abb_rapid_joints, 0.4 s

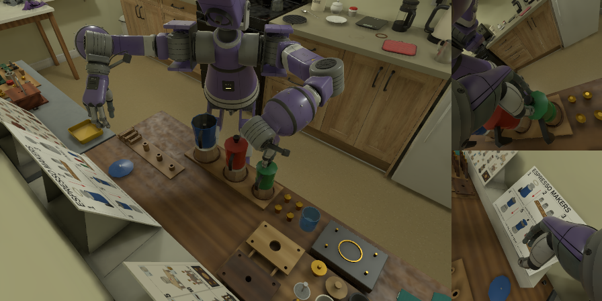R joints 128 84 -77 120 81 -80 36, 459 -340 304, 0 0 -100, 100 0 0, 34, tips 15 23 124, 23 72 126, 6 72 125, -10 40 66. L joints 129 30 -110 81 122 -111 -151, 463 175 183, -2 -3 -100, 94 -34 -1, 27, tips 14 -25 124, 24 -68 126, 6 -66 125, -10 -42 58. Torso joints 417. Base. Camera 1099 108 832, -71 -8 -70, -11 99 0
T_ROB_R: MoveAbsJ [128.1,83.9,-77.4,120.1,80.9,-80.1,36.4], vmax, fine, tool0;
T_ROB_R: g_MoveTo 34.1;
T_ROB_R: Set_thumb [15.1,22.5,124.1];
T_ROB_R: Set_index [23.3,71.6,125.6];
T_ROB_R: Set_middle [6.0,71.7,125.0];
T_ROB_R: Set_ring [-10.0,40.5,65.8];
T_ROB_L: MoveAbsJ [129.2,29.5,-109.8,80.6,121.8,-110.7,-151.1], vmax, fine, tool0;
T_ROB_L: g_MoveTo 27.2;
T_ROB_L: Set_thumb [13.9,-24.9,124.3];
T_ROB_L: Set_index [23.8,-68.1,125.6];
T_ROB_L: Set_middle [5.7,-66.1,124.6];
T_ROB_L: Set_ring [-9.9,-41.7,57.9];
Set_torso [417.2];
Set_base [0.0,0.0,0.0];

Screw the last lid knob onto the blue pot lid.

T_ROB_R: g_MoveTo 34.2;
T_ROB_R: Set_thumb [14.5,22.0,124.1];
T_ROB_R: Set_index [23.3,71.5,125.7];
T_ROB_R: Set_middle [6.0,71.9,125.2];
T_ROB_R: Set_ring [-10.2,40.6,65.3];
T_ROB_L: MoveAbsJ [129.0,41.7,-108.0,82.6,135.4,-92.8,-111.6], vmax, fine, tool0;
T_ROB_L: g_MoveTo 30.9;
T_ROB_L: Set_thumb [14.9,-23.5,124.3];
T_ROB_L: Set_index [23.7,-70.3,125.6];
T_ROB_L: Set_middle [6.7,-69.9,125.6];
T_ROB_L: Set_ring [-9.9,-40.4,65.3];
